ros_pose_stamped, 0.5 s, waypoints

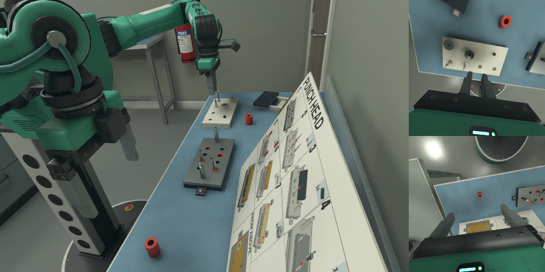R 467 -350 213, 0 0 -100, 0 100 0, 110. L 474 230 106, 0 0 -100, -2 -100 0, 22. Base. Camera 708 -582 454, -29 79 -54, 96 26 -13
right_pose: {position: {x: 0.4669, y: -0.3499, z: 0.2131}, orientation: {x: 0.002, y: -1.000, z: -0.002, w: 0.002}}
right_gripper: {position: 0.1100}
left_pose: {position: {x: 0.4740, y: 0.2299, z: 0.1060}, orientation: {x: 1.000, y: -0.009, z: -0.002, w: 0.002}}
left_gripper: {position: 0.0224}
base: {forward: 0.0000, left: 0.0000, turn_left: 0.000}

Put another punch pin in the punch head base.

right_pose: {position: {x: 0.4672, y: -0.3497, z: 0.2131}, orientation: {x: 0.002, y: -1.000, z: -0.002, w: 0.002}}
left_pose: {position: {x: 0.4695, y: 0.2685, z: 0.0876}, orientation: {x: 1.000, y: -0.009, z: -0.002, w: 0.000}}
